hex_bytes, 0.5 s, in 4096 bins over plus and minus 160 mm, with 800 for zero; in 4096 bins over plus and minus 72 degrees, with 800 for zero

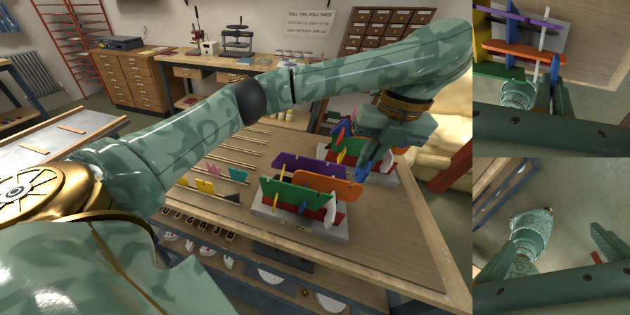R 413 230 -88, 0 100 0, 69 0 -72, 110. L 287 273 298, 0 100 0, 93 0 -36, 6. Base. Head 46 41. Camera 522, 0 66 76, 100 0 0

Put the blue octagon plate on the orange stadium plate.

8008008008008008000007F68238AA7FE80180BFFF800800800800800
